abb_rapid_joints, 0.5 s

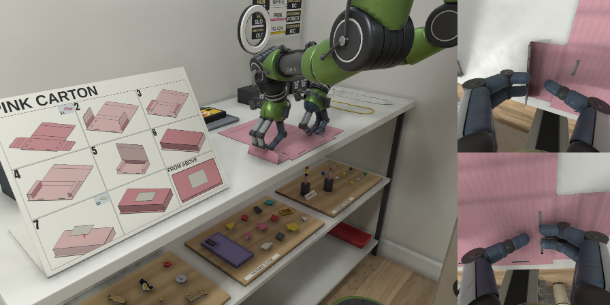R joints 6 -5 79 43 -79 77, 403 -177 -2, 1 4 -100, -6 -100 -4, 14, tips 0 -15 125, 12 16 127, -12 16 126. L joints -25 1 79 22 -72 106, 415 60 22, 2 29 -96, -6 -95 -29, 21, tips 0 24 129, 12 -13 126, -12 -16 127. Torso joints 805. Base. Camera -123 840 429, 60 -69 -40, -76 -65 0
T_ROB_R: MoveAbsJ [6.2,-5.4,79.1,42.9,-79.4,76.7], vmax, fine, tool0;
T_ROB_R: g_MoveTo 13.6;
T_ROB_R: Set_thumb [0.0,-14.5,125.0];
T_ROB_R: Set_index [11.5,16.2,126.7];
T_ROB_R: Set_middle [-11.5,16.1,126.5];
T_ROB_L: MoveAbsJ [-25.2,0.7,79.0,22.5,-72.3,106.0], vmax, fine, tool0;
T_ROB_L: g_MoveTo 21.0;
T_ROB_L: Set_thumb [0.0,23.9,129.3];
T_ROB_L: Set_index [11.5,-12.6,125.7];
T_ROB_L: Set_middle [-11.5,-15.7,126.7];
Set_torso [805.4];
Set_base [0.0,0.0,0.0];

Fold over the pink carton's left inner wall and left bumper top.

T_ROB_R: MoveAbsJ [6.2,-5.0,76.8,43.3,-78.5,75.6], vmax, fine, tool0;
T_ROB_R: g_MoveTo 23.3;
T_ROB_R: Set_thumb [0.0,-21.2,129.7];
T_ROB_R: Set_index [11.5,19.1,130.5];
T_ROB_R: Set_middle [-11.5,19.0,130.3];
T_ROB_L: MoveAbsJ [-18.0,0.0,74.8,43.7,-69.4,90.2], vmax, fine, tool0;
T_ROB_L: g_MoveTo 24.4;
T_ROB_L: Set_thumb [0.0,23.0,129.4];
T_ROB_L: Set_index [11.5,-18.5,130.1];
T_ROB_L: Set_middle [-11.5,-20.4,131.0];
Set_torso [804.4];
Set_base [-0.1,0.1,0.0];
